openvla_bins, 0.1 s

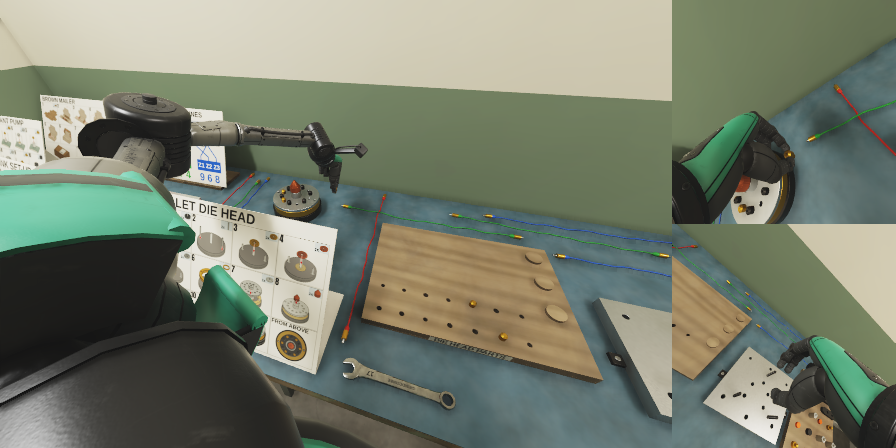R 629 88 261, 2 74 67, 24 -65 72, 31, tips 15 23 124, 24 70 125, 6 70 125, -10 40 66, -21 39 60. L -4 -118 791, 1 75 66, -20 65 -73, 2, tips 15 -35 124, 16 -59 125, 6 -45 62, -10 -42 56, -22 -42 51. Base. Head 43 40. Camera 556, -2 -75 -66

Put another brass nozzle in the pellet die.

128 128 128 128 128 128 83 128 128 128 128 128 128 128 128 128 128 128 128 128 128 128 112 121 139 128 130 129 0 128 128 128 128 128 128 128 128 128 128 128 128 128 128 128 128 128 128 128 128
